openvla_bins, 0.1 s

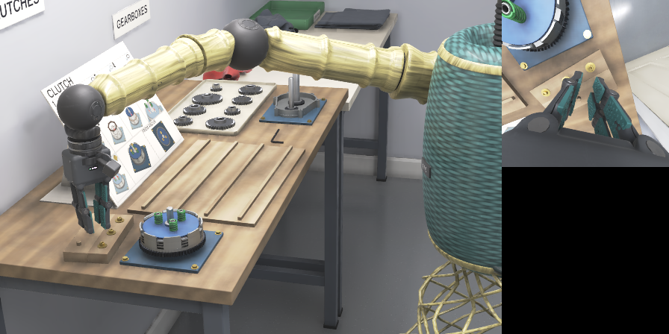R -308 101 1640, 3 92 39, -83 24 -50, 22. Base. Camera 793, -3 -92 -39

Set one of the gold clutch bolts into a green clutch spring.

129 130 126 128 128 128 49 128 128 128
